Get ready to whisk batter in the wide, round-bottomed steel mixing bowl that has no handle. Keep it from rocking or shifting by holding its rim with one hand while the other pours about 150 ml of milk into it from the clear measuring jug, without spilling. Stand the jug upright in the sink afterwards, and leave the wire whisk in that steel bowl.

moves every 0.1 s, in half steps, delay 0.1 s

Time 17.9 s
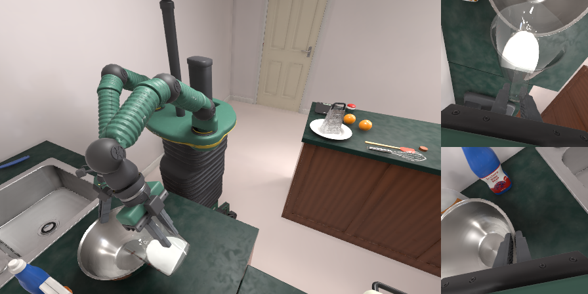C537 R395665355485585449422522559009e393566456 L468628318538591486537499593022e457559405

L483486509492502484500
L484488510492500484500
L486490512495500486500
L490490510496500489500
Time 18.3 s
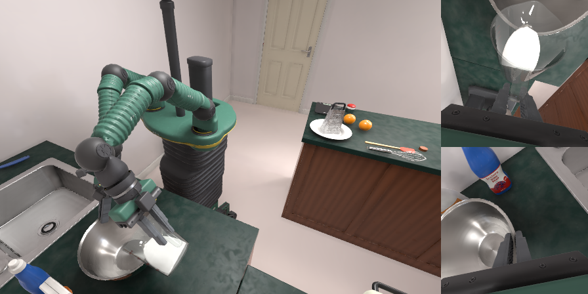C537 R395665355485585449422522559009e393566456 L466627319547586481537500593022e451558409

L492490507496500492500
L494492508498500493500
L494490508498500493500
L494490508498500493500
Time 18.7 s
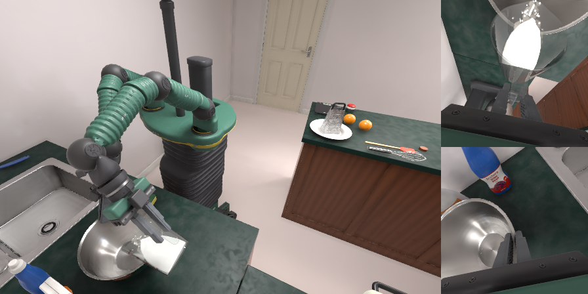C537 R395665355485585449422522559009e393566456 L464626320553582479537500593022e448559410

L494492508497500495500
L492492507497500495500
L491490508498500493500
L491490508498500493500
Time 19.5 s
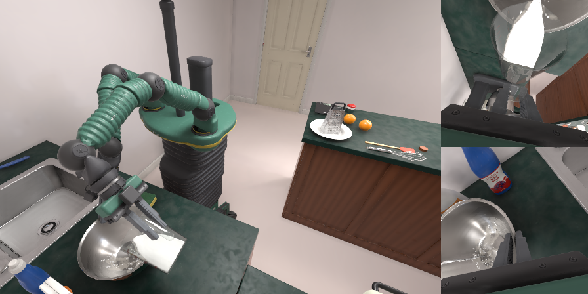C537 R395665355485585449422522559009e393566456 L461624321562574475537500593022e442560412

L494490508498500493500
L492490507498500493500
L492492507498500493500
L491492508498500493500
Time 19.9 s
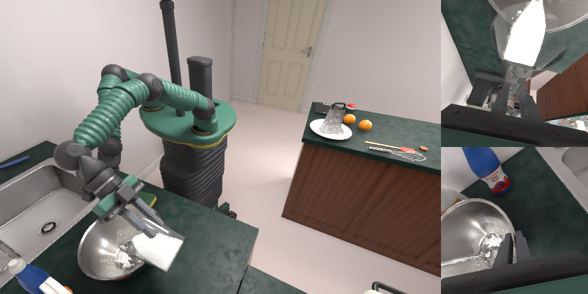C537 R395665355485585449422522559009e393566456 L459624321565571474538500593022e440561413

L491492508496500492500
L491490508495500493500
L494492508497500495500
L495492506499500494500
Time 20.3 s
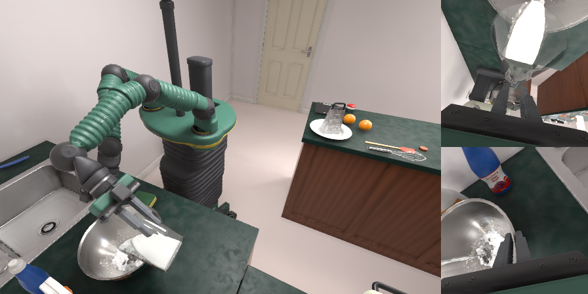C537 R395665355485585449422522559009e393566456 L457623322569567472538500593022e438563414

L495492506
L498492506498500499500
hold
hold
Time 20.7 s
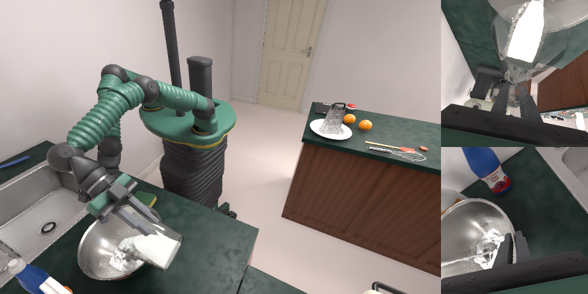C537 R395665355485585449422522559009e393566456 L457623322571565472538500593022e437563415

L499496504
hold
hold
hold
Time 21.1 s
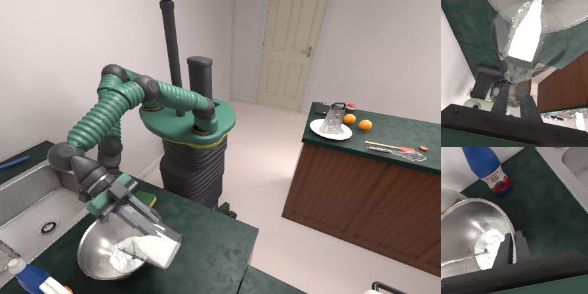C537 R395665355485585449422522559009e393566456 L457623322571565471537500593022e436563415

hold
hold
hold
hold
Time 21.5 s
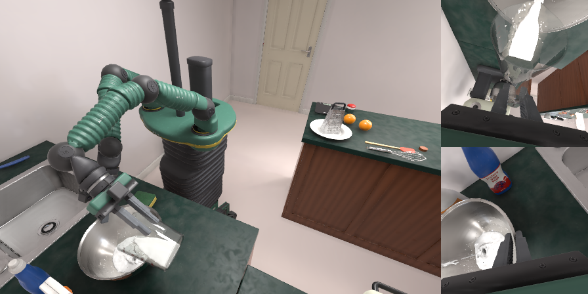C537 R395665355485585449422522559009e393566456 L457623323570565471537500593022e436563415

hold
hold
hold
hold
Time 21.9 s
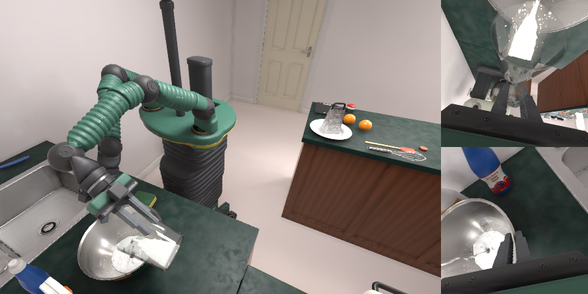C537 R395665355485585449422522559009e393566456 L457623322571565471537500593022e436563415

hold
hold
L509498502502500507500
L517502498506500515500
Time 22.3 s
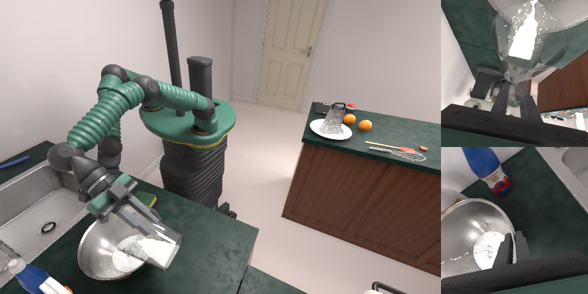C537 R395665355485585449422522559009e393566456 L457623322571565471537500593022e436563415

L524506496508500522500
L528508494510500526500
L528506494511500529500
R499496504500498503536 L526500493511500531500
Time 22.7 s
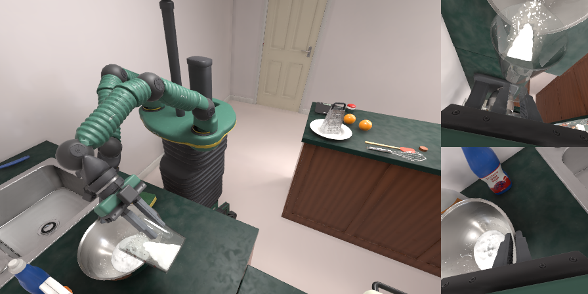C537 R395665355485585449422522559009e393566456 L461625321560576476537500593022e444560412

L521490496511500531500
L517480498511500531500
L509468502511500531500
L501464506511498531500
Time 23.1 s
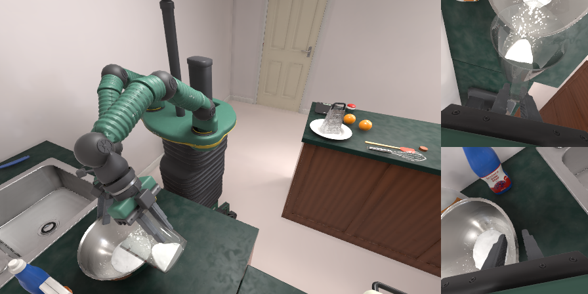C537 R395665355485585449422521559040e393566456 L466624319540590484537500593022e455558407

R499488507 L494470508510494533500
R502480514 L491480511510492533500
R504466524 L489494514508490532500
R505454532 L486508517507486531500
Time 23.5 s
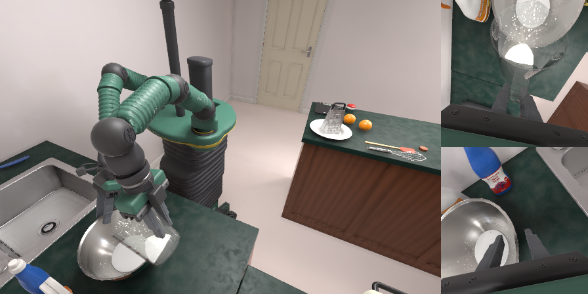C537 R395663356485585449422521559045e394564457 L465619319517598492534501594022e464559403

R502446542 L485516519505484532500
R495442555503500500500 L485518519505484532500
R485442565506500499500 L484516518505486532500
R472446575508500499500 L484516518505486532500
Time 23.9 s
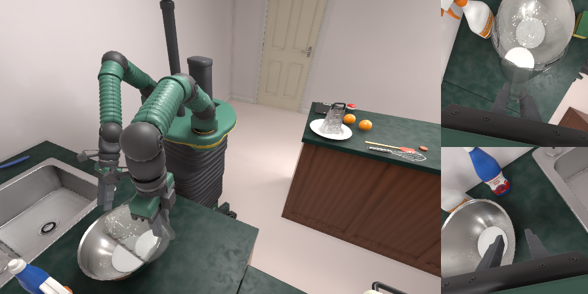C537 R395653364485585450422521559045e393554465 L462623322494600498523504597022e471557402

R460452583511500499500 L485516516505484532500e523496500
R453454590514498498500 L483516515505484532500
R448456592514498498500 L483516515507484531500
R447458593514500498500 L486516515505486529500
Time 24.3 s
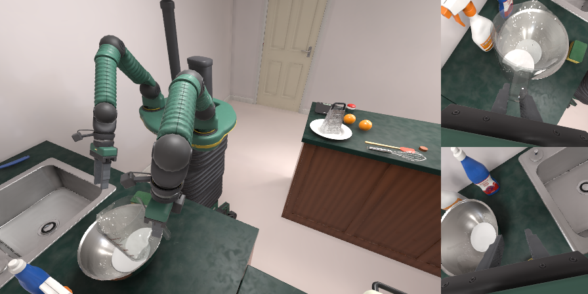C537 R388642380486588455421517559045e388542479 L459627324471596500511503599022e477555403

R447458593514500498500 L489512514505488527500
R449458595516498500500 L491508511504490521500
R449458595516498500500 L494504508502494514500
R447458593514498498500 L498500506501496508500
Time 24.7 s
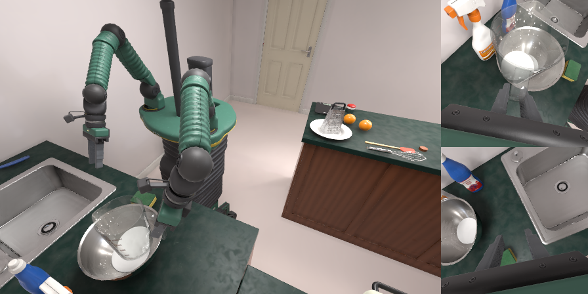C537 R377634399486592464421512560045e386534494 L456631326453588500501500600022e482555404

R447456593514500498500 L498496506
R447456593514500498500
R447458593514498498500 L499496504499500502500
R447458593514498498500
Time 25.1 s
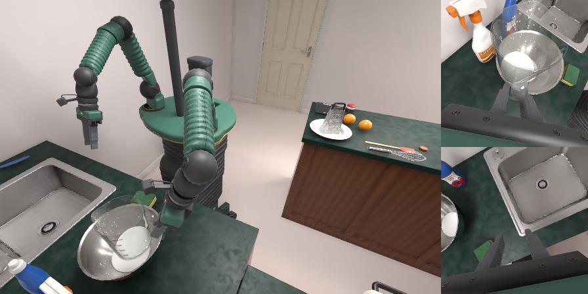C537 R366625418487595472421507561045e391529508 L456632327450587500499500600022e483555404

R448458592514500498500 L500494503
R451458589514500498500
R458464576513498500500 L500494503499500502500
R465470561510498500500
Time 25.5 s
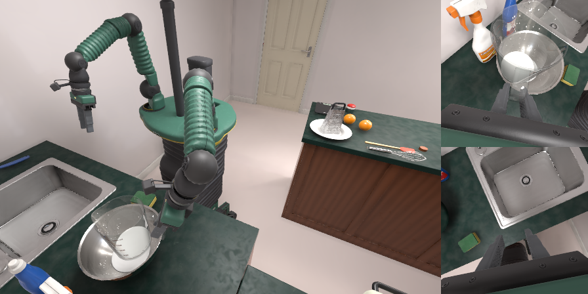C537 R355617437488597481420502560045e400527516 L456632327450587499499500600022e483555404

R475478544
R485486529504500498500
R492494517 L499496504
hold
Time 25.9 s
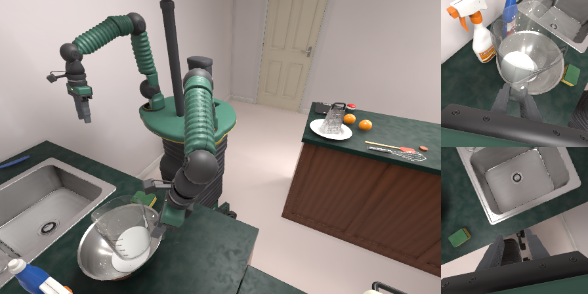C537 R350612446489598485420500560045e402527518 L456632326450587499499500600022e483555404

hold
hold
R500496503
hold
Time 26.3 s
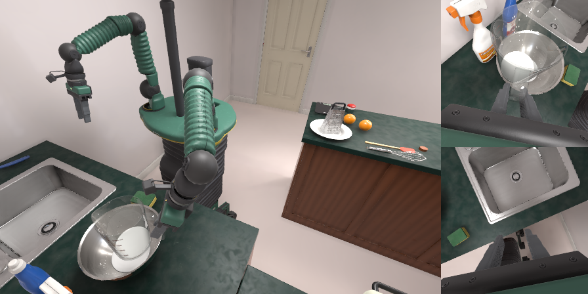C537 R349612447489598486420500560045e402527518 L456632327450587499499500600022e483555404

hold
L499494502
hold
hold
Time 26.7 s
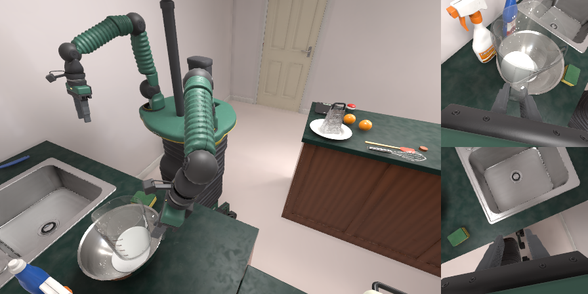C537 R349612447489598486420500560045e402527518 L456632326450587499499501600022e483555404

L499494504
hold
B500497497
B500488489
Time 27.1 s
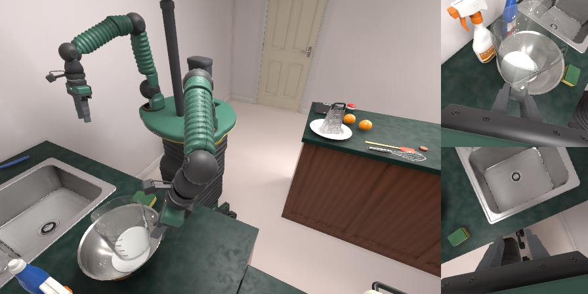C537 R349612447489598486420500560045e402527518 L456632326450587499499500600022e483555404

B501477477
B501466465
B500455455
B499447447
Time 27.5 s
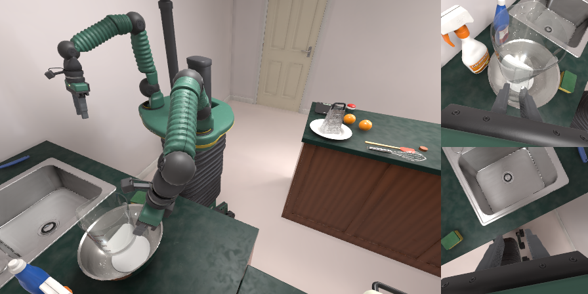C537 R340612457487598487424499565045e396527527 L438632330449586503506500600022e468554408

B499441441
R499498512500500500500 B499438436
R506496505 B499437435
B499439436
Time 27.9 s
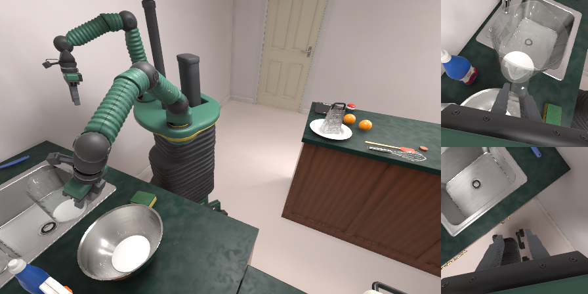C537 R311613497486598489437500578045e381527553 L385631354452587511523500597022e431554423

B499442439
B499447444
B499454452
B500463462
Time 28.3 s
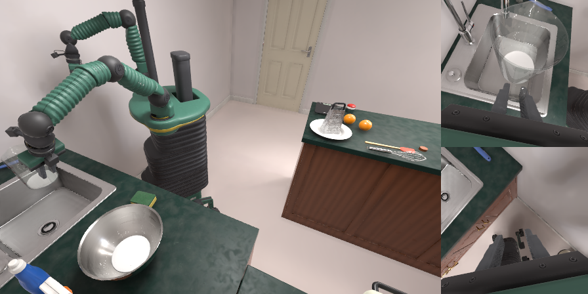C537 R293613540484598492453500588045e371527582 L338631386455587520541500591022e396555444

B500473473
B500485485
hold
hold
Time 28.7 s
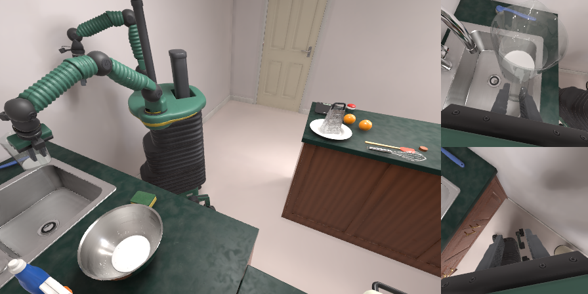C537 R286613563484598493460500592045e369527596 L318631405457587523549501587022e381555456

hold
hold
hold
hold
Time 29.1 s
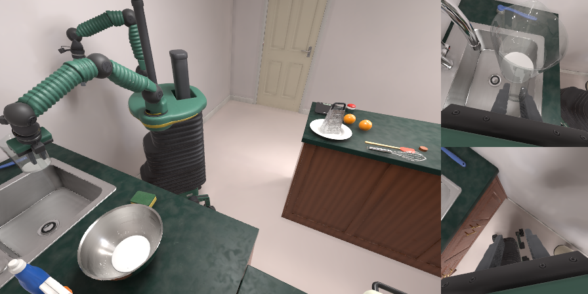C537 R288612559483598494460499592045e369527596 L320632401456586524549500587022e382555456

hold
hold
hold
hold
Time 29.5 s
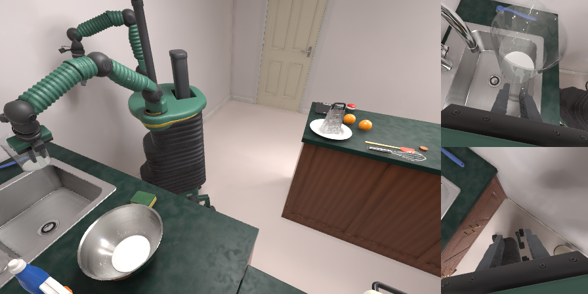C537 R287612561484598494460499592045e368527596 L319631403456587524549501587022e381555456

L488518506502498501500
L470542512502494501500
L455562518499494502500
L448568521499492502500
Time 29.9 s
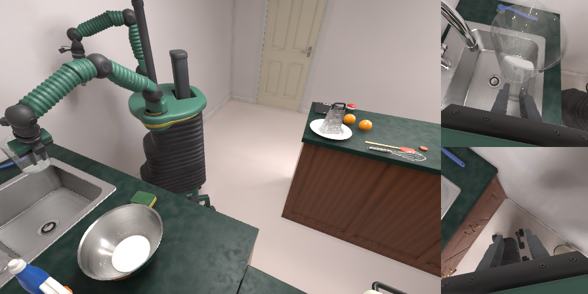C537 R287612560483598494460499592045e368527596 L316636404456586524547500588022e380557456

L446576521502492501500
L446582521502492501500
L448586521500492503500
L455588518499492502500
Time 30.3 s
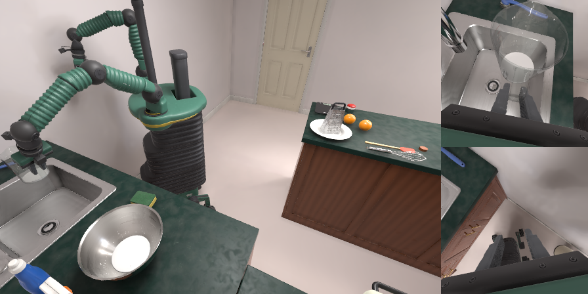C537 R287612560483598494460499592045e368527596 L305654407455586521542500591022e373563454

R502498504 L466592514499494502500
L477594510500496503500
L488598506
L496600502
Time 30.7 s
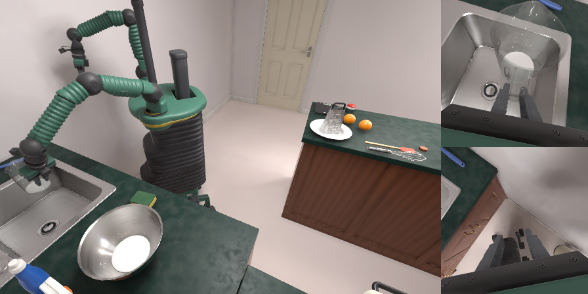C537 R287612560483598494460499592045e369527596 L297675410453586519538500593022e368574451

L500600503499498502500e482574484
L502596501e484576488
L502586501e491574488
L503576502e495570491
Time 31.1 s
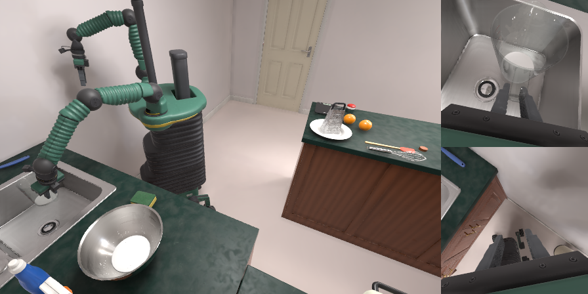C537 R287612560483598494460499592045e369527596 L296697410453586519537500593022e364590447

L503560502e496562492
L502544504e501550493
L502526501
L500514503
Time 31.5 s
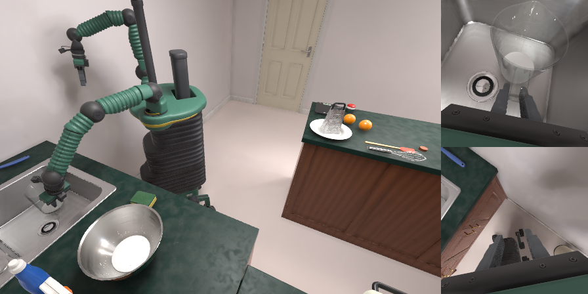C537 R287612560483598494460499592045e368527596 L296712410453586519537500593022e364602446

hold
hold
hold
L502494501
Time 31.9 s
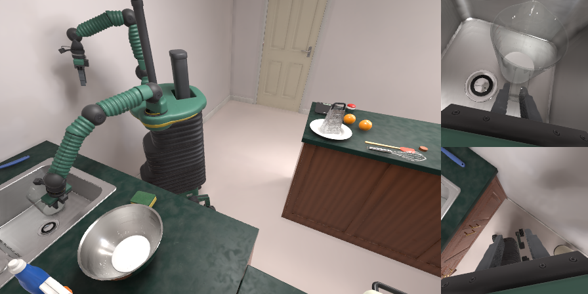C537 R287612560483598494460499592045e368527596 L296714410453586518537500593022e364604446

hold
hold
L502500504
L502504504
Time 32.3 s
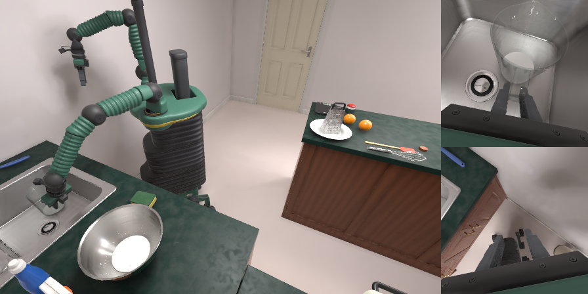C537 R287612560483598494460499592045e368527596 L296714410453586519537500593022e364605446

L500506503
L502506501
L502506501
L502506501
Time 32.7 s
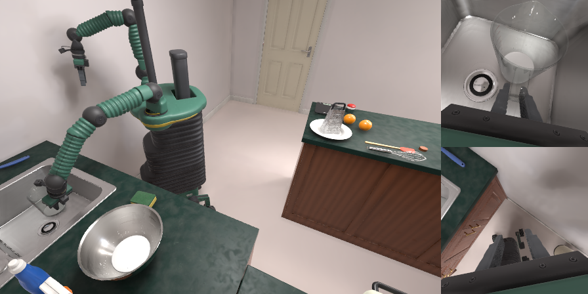C537 R287612560483598494460499592045e368527596 L296717410453586519537500593022e364607446

L502494504
hold
hold
hold
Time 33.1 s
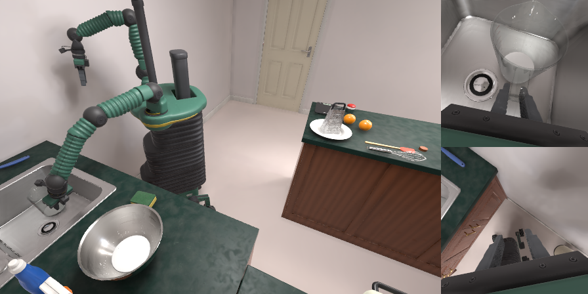C537 R287612560483598494460499592045e368527596 L296717410453586518537500593022e364607446

hold
hold
L500496503500500500533
hold
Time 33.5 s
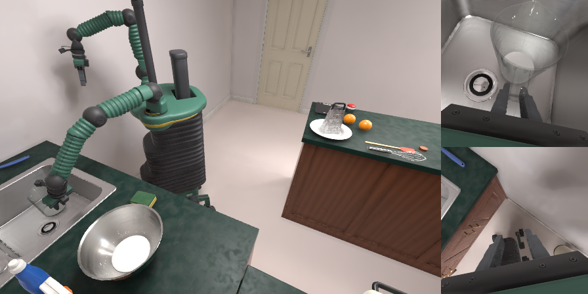C537 R287612560483598494460499592045e368527596 L296717410453586519537500593022e364607446

hold
L502496504
hold
hold
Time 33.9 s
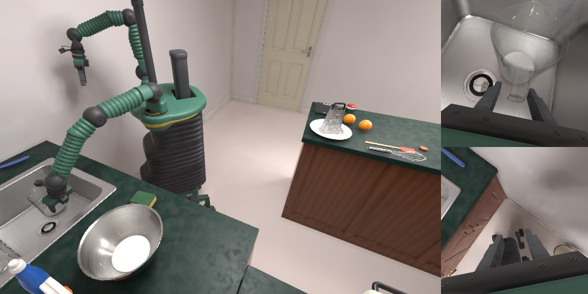C537 R287612560483598494460499592045e368527596 L296717410453586519537500593055e364607446

hold
hold
hold
L504490501
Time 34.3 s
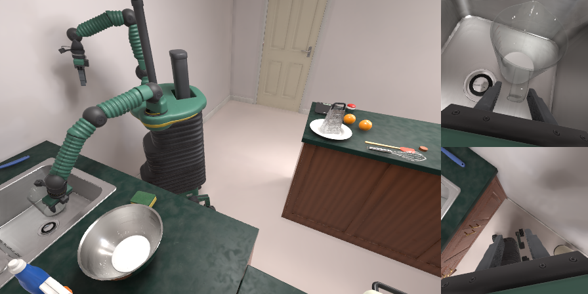C537 R287612560483598494460499592045e368527596 L296717410453586519537500593055e364607446

L510480500
L518466496
L525452494
L529434492
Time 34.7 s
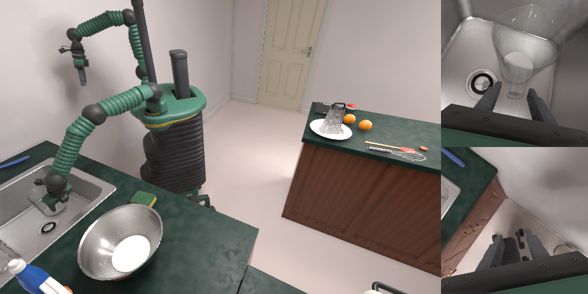C537 R287612560483598494460499592045e368527596 L297713410453586518537500593055e365603445

L529418492
L526408493
L521402496501500498500
L521404499502496497500
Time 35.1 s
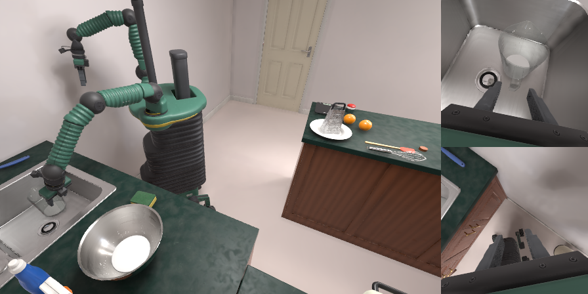C537 R287612560483598494460499592045e368527596 L303698407453586518537501593055e369588445

L523410500502490497495
L532422502504482495500e509432527
L542434502505476491500
L550446501506470489500
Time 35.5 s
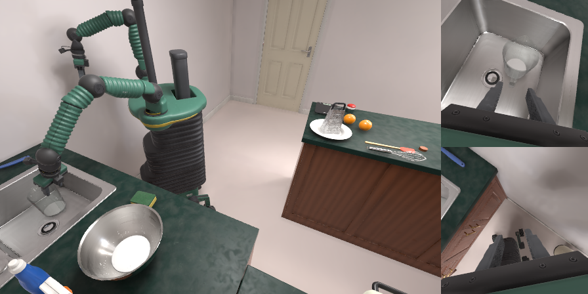C537 R287612560483598494460499592045e368527596 L308679406453587516529498596050e372572449

L556452500506466489500
L557456499507464488500
L558456500507466488500
L558456500507466488500
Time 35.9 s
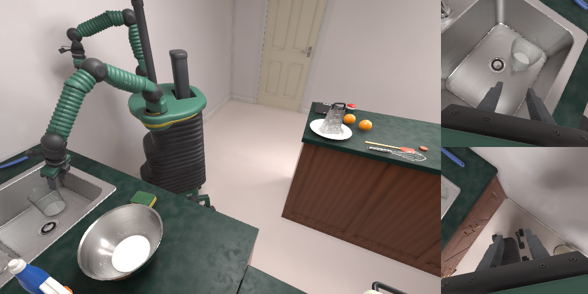C537 R287612560483598494460499592045e368527596 L320669406457590508505493600050e375559456

L558456500507464488500
L558456500506464489500
L561456500506466489500
L561454500507466488500
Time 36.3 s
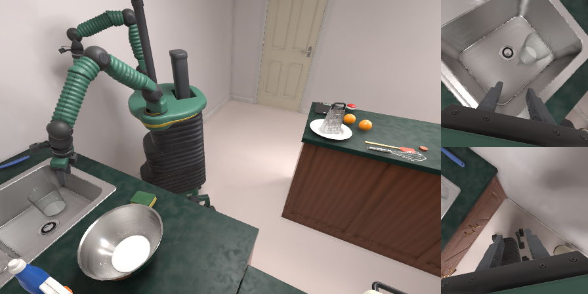C537 R287612560483598494460499592045e368527596 L332660405463593502478489597050e378550463

L561454500507466488500
L560456501507464488500
L560456501507464488500
L560456501507466488500
